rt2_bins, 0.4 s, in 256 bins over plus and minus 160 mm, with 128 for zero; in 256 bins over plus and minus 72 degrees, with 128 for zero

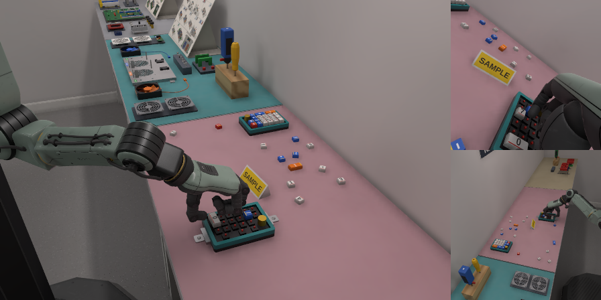R 549 -17 43, 9 5 -99, 89 44 10, 34, tips 21 19 134, 21 93 135, 8 53 90, -13 49 80. Base. Camera 647 -620 603, -12 83 -54, 99 14 0

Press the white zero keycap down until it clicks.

0 138 135 124 128 128 128 179 128 128 128 128 128 128 128 128 128 128 128 128 128 128 128
